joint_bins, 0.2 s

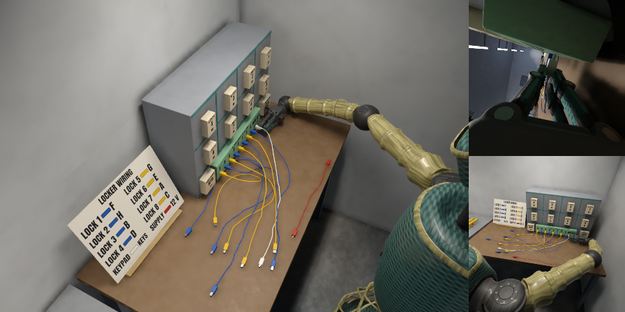R joints 82 48 66 38 17 -98 -23, 886 -482 52, 6 100 0, 0 0 -100, 14. Torso joints 545. Base. Camera 295 818 1265, 36 -61 -71, -86 -51 0

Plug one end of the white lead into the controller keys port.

127 125 128 122 129 125 129 0 128 128 128 128
